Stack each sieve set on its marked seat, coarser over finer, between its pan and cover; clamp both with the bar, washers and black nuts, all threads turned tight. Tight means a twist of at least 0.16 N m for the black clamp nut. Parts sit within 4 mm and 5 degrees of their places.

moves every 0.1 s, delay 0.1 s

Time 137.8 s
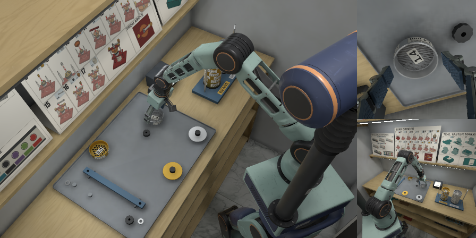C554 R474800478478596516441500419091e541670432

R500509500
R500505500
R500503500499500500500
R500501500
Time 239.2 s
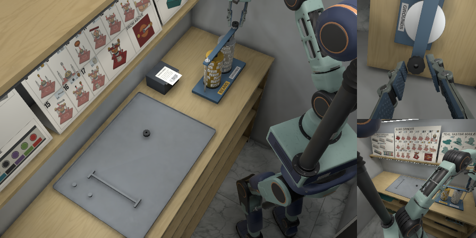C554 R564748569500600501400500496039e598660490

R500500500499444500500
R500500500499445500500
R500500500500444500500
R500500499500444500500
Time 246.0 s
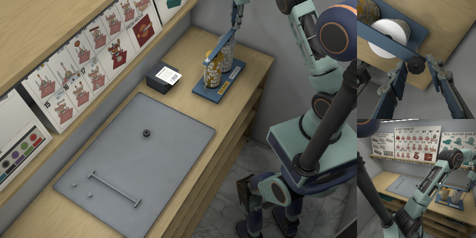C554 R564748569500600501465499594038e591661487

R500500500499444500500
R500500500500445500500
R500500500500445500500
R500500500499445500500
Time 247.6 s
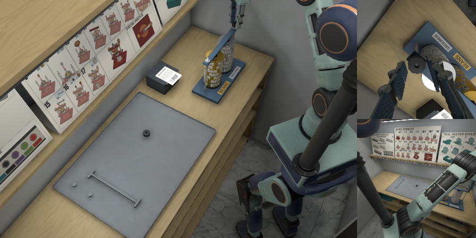C554 R564748569500600501553501415038e609661495

R500500500499445500500
R500500500500451500500
R500500500500459500500
R500500500500476500500
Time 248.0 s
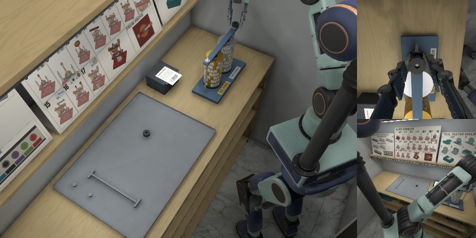C554 R564748569500600501597500477038e613662497

R500500500500491500500
hold
R500500500500500500488
hold
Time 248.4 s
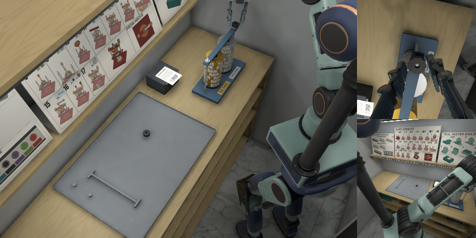C554 R564748569500600501600500491038e614663497

hold
hold
R499500500500504500500
R499500500500519501494
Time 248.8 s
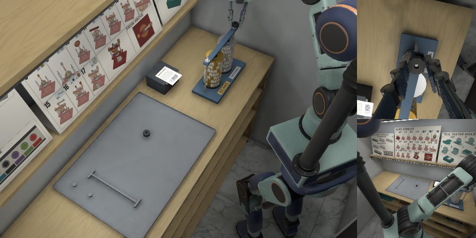C554 R565748569500600501600500491030e614663498

R499500500500537501500
R499500500500548500500
R499500500501553500500
R499500500501555500500
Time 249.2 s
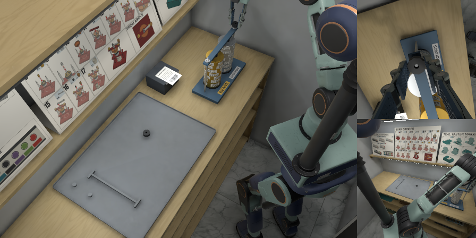C554 R565748569500600500579500439030e612662496

R499500500500556500500
R499500500500556500500
R499500500501556500500
R499500500501556500500
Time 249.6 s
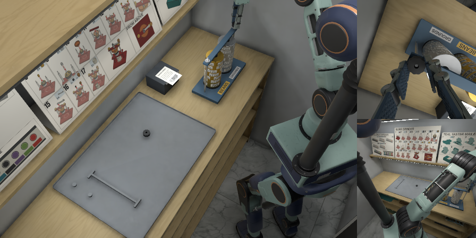C554 R565748569500600500507500400030e607661494

R499500500500556500500
R499499500500556500500
R499499500500556500500
R499499500501556500500
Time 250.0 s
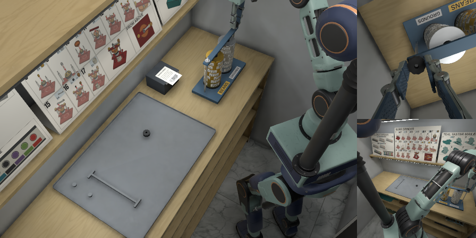C554 R565748569499600500430500428030e603660492

R499499500501555500500
R499499500500556500500
R499499501500556500500
R499499500501555500500
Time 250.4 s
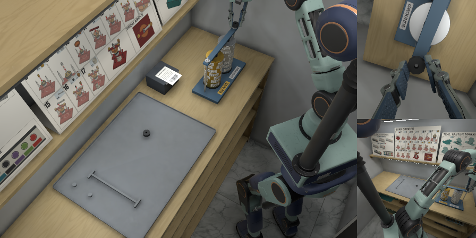C554 R564748569499600500400499504030e598660490

R499499500501556500500
R499499500500556500500
R500499501500555500500
R500499500501555500500
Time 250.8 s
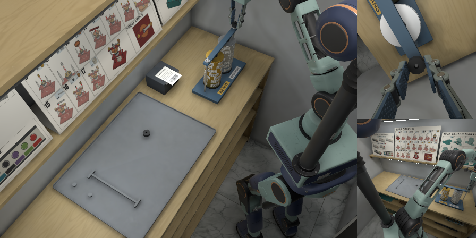C554 R564748569499600500436499577030e594660488

R500498500501556500500
R500498500500556500500
R500498500500556500500
R500498500501555499500
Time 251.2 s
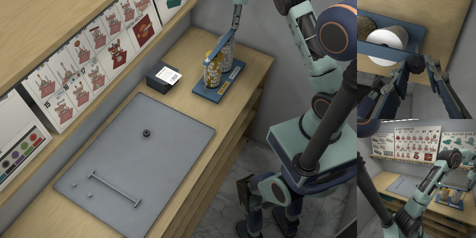C554 R564748569499600500515500599030e589661486

R500498500501554499500
R500498500501552500500
R500498500501545500500
R500498500500526500500
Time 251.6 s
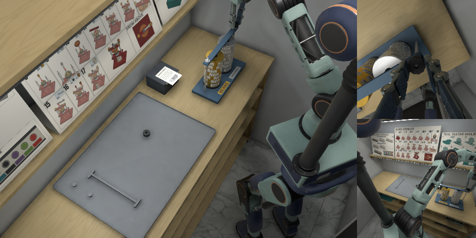C554 R564748569499600500580500560030e585663484

R500498500500509500500
hold
hold
R500498500500500500510
R500498500500500500508
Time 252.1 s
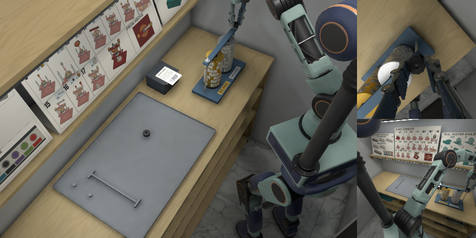C554 R564748569499600500589500547030e584664484

hold
hold
R500501500500491500500
R500501500500474500500
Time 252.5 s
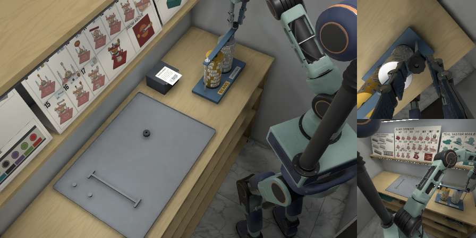C554 R564748569499600500589500546038e584663484

R500500500500459500500
R501500500500450500500
R500500500500446500500
R500500500500445500500
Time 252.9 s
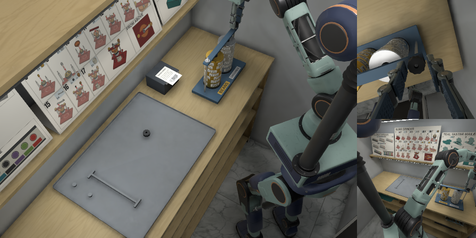C554 R564748569499600501551500586038e587662485

R500500500499444500500
R500500500499445500500
R500501500500445500500
R500500500500444500500
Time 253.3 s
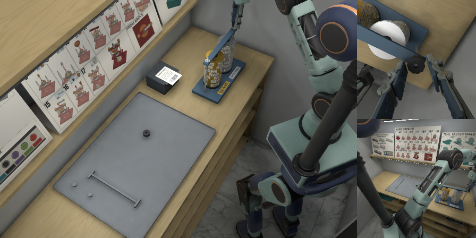C554 R564748569500600500471500596038e591661487

R500500500500445500500
R500500500500445500500
R500500499499444500500
R500500500499444500500
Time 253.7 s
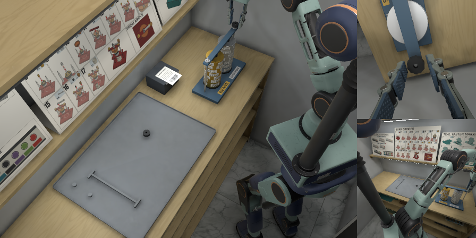C554 R564748569499600501410499543038e596660488

R500500501500444500500
R500500500500445500500
R500500499500445500500
R500501500499445500500
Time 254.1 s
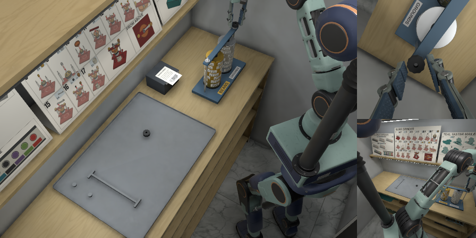C554 R564748569500600501408500461038e600660490

R500500500499445500500
R500500500500444500500
R500500500500444500500
R500500500500445500500
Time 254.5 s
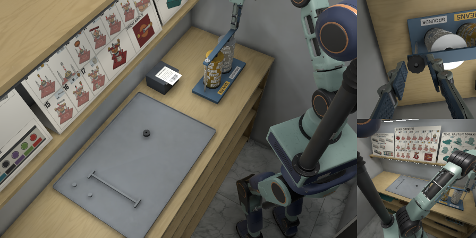C554 R564748569500600500468500405038e605660493

R500500500500445500500
R500500500500445500500
R500500500500444500500
R500501500500444500500
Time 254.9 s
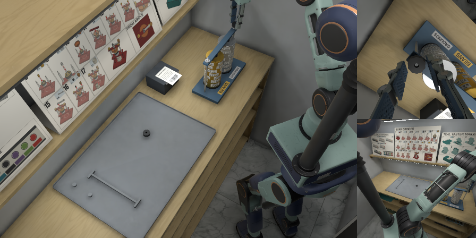C554 R564748569500600501549501413038e609661495

R500501500499447500500
R500500500499453500500
R500500501500467500500
R500500500500484500500
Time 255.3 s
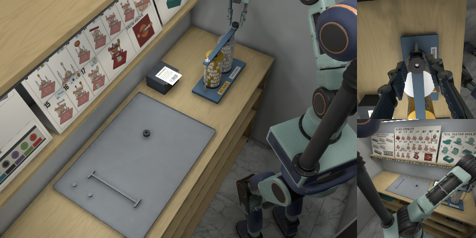C554 R564748569500600500596500472038e613663497

hold
hold
R500500500500501500488
hold
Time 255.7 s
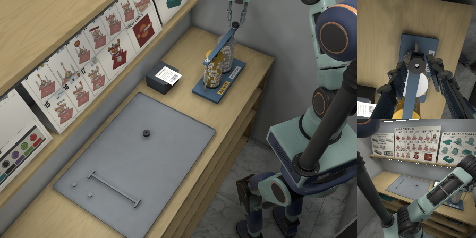C554 R564748569500600500599500486038e613663497

hold
hold
hold
R499500500500500501494
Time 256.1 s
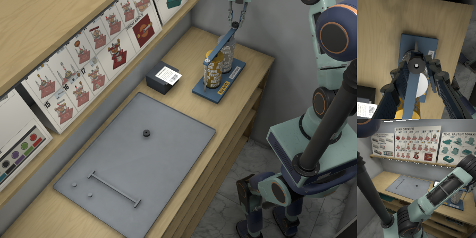C554 R565748569500600500599500486031e613663497

R499500500500509500500
R499500500501526500500
R499500500501541500500
R499500500500551500500
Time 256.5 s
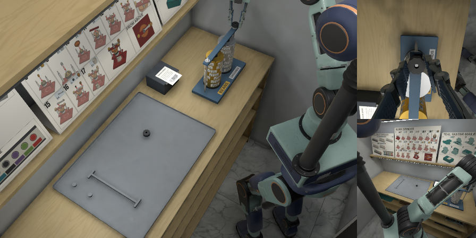C554 R565748569500600500595500469031e613662497

R499500500500555500500
R499500500501555500500
R499499500501556500500
R499499500501556500500
